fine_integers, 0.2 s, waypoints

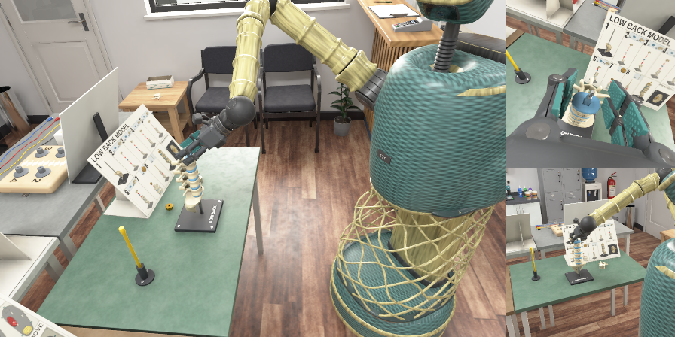R 792 -228 290, 73 -34 -59, -43 -90 0, 51. Base. Camera 885 669 860, -26 -76 -60, -92 38 -8
79237,-22798,29016,25759,-5811,13012,5052,0,0,0

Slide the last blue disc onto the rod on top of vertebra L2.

79246,-22799,29002,25757,-5812,13011,6423,-3,-1,-3
